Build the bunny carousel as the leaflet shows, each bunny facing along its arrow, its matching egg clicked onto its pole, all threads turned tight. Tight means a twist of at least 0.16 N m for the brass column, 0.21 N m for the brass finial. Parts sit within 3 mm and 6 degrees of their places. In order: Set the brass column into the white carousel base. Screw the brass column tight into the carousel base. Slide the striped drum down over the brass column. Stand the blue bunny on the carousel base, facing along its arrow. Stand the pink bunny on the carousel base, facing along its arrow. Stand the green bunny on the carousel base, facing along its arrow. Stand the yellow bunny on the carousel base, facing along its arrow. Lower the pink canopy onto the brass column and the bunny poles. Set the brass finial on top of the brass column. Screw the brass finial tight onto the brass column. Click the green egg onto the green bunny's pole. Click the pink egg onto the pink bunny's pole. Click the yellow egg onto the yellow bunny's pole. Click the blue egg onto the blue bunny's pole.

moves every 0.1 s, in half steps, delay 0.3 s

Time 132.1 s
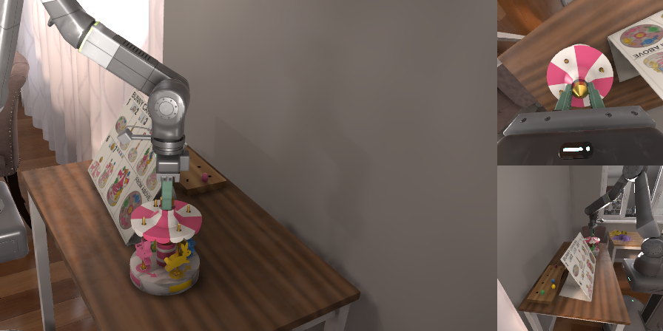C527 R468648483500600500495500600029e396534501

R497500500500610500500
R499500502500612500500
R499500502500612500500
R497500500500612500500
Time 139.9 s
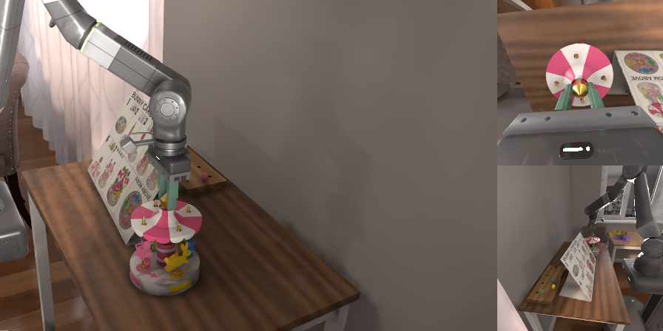C527 R469648483500600501454500589029e396534501

R496498499500610500500
R496498499500610500500
R496498499500612500500
R496498499500612500500
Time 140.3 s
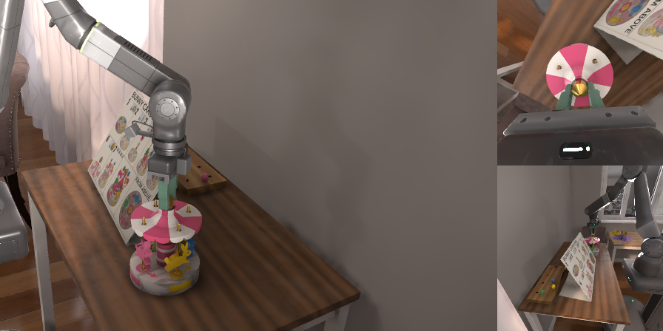C527 R469648483500600500535500594029e396534501

R496498499500612500500
R496498499500612500500
R496498502500612500500
R496498502500612500500
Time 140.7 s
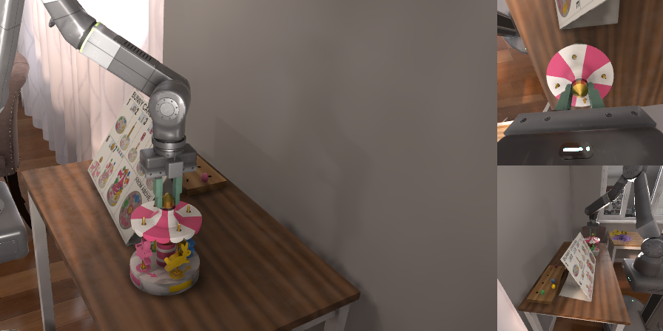C527 R469648483501600500593499537029e396534501

R497498500500612500500
R497498500500610500500
R496498502500608500500
R496498502500592500500
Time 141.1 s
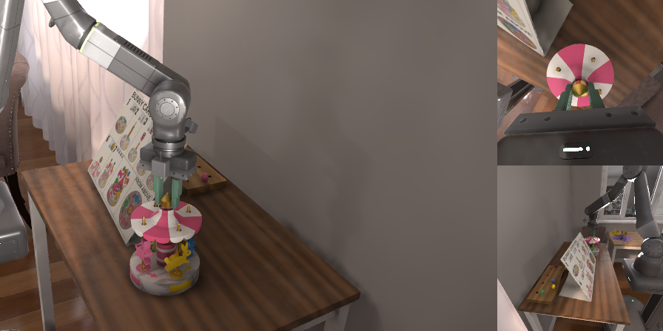C527 R469648483500600500590499456029e396534501

R497498500500568500500
R497498500500538500500
hold
hold
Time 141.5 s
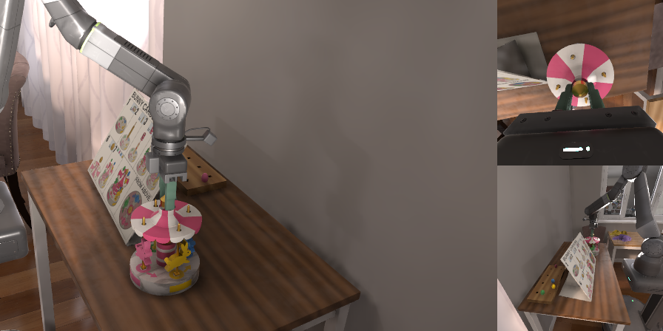C527 R469648483500600500534500406029e396534501

hold
R497498500500500500511
hold
hold
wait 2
